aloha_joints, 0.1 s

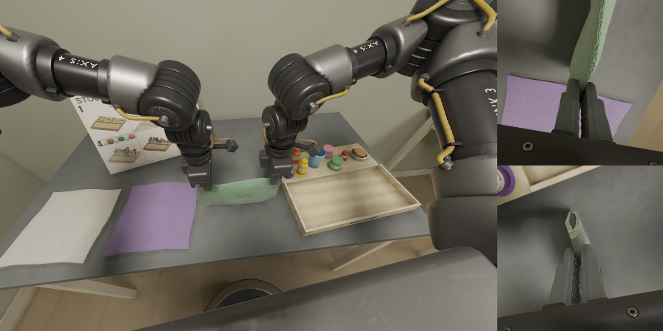R joints 115 23 -107 128 -71 14 109, 414 -150 141, 0 0 -100, -100 8 0, 4. L joints 114 7 -106 114 -68 17 102, 430 46 140, 0 0 -100, -100 8 0, 5. Torso joints 662. Base. Head -11 49. Camera 127 -16 555, 65 -13 -75, -20 -98 0
[1.995, 0.114, -1.852, 1.983, -1.194, 0.298, 1.786, 0.04, 2.006, 0.395, -1.861, 2.226, -1.235, 0.248, 1.896, 0.04, 0.662, 0.000, 0.000, 0.000, -0.200, 0.850]

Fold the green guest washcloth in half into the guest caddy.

[2.028, 0.122, -1.835, 1.980, -1.204, 0.339, 1.772, 0.00, 2.042, 0.401, -1.842, 2.221, -1.245, 0.298, 1.892, 0.00, 0.664, 0.000, 0.000, 0.000, -0.200, 0.850]
